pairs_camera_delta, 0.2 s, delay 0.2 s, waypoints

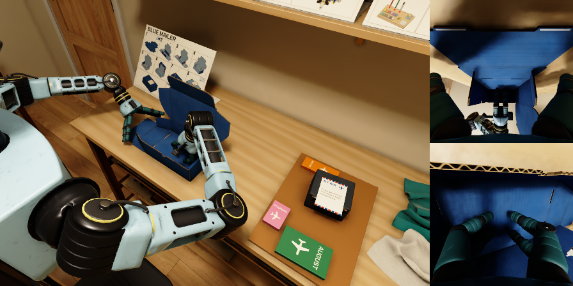R -114 41 955, -31 48 82, -74 -66 10, 25, tips 18 -20 131, 19 21 131, -19 21 131, -19 -21 131. L -281 -57 1036, 55 80 22, 60 -57 56, 112, tips 18 93 114, 19 -94 113, -19 -95 113, -19 94 113. Base. Camera 743, 2 -69 -72

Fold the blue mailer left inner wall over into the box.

R: position x=+0 y=+5 z=+4 rotation rx=+0.3 ry=+0.1 rz=-0.1 grip=+10 thumb thumb_x=+1 thumb_y=-10 thumb_z=+2 index index_x=+0 index_y=+0 index_z=+0 middle middle_x=+0 middle_y=+1 middle_z=+0 ring ring_x=+0 ring_y=-8 ring_z=+2 | L: position x=+10 y=+6 z=-4 rotation rx=+0.0 ry=+0.0 rz=+0.0 thumb thumb_x=+0 thumb_y=+1 thumb_z=-1 index index_x=+0 index_y=+0 index_z=+0 middle middle_x=+0 middle_y=+1 middle_z=+0 ring ring_x=+0 ring_y=+0 ring_z=+0 | base forward=+0 left=+0 turn_left=+0.0
